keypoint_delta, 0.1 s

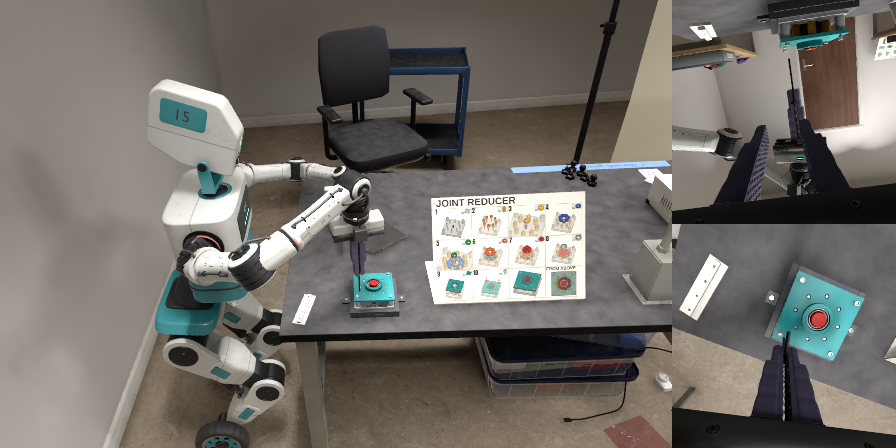R 10 831 969, 1 100 0, 98 -1 22, 3. L -19 828 1199, 3 0 -100, 100 0 3, 36. Base. Camera 990, -3 57 82, 100 6 0

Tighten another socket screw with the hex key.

R493503500508500494492500508 L500500500 B500500500
